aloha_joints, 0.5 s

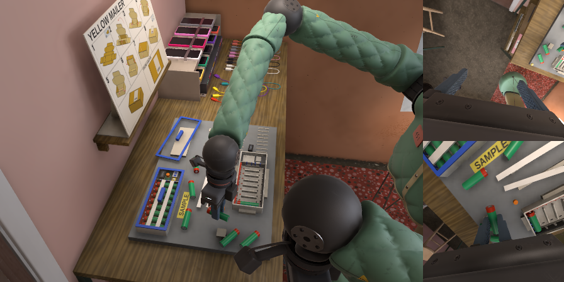R joints 116 6 -114 88 -64 66 99, 759 204 82, 4 7 -100, -44 -89 -8, 17. L joints 146 72 -121 104 111 -108 31, 630 537 325, 0 0 -100, 0 -100 0, 110. Torso joints 491. Camera 741 787 865, 4 -74 -67, -100 -4 -2
[2.543, 1.250, -2.110, 1.821, 1.938, -1.879, 0.549, 1.00, 2.018, 0.102, -1.996, 1.542, -1.111, 1.160, 1.730, 0.15, 0.491]

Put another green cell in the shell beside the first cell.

[2.542, 1.252, -2.111, 1.818, 1.935, -1.878, 0.543, 1.00, 2.008, 0.374, -1.959, 1.911, -1.246, 0.959, 1.559, 0.13, 0.491]
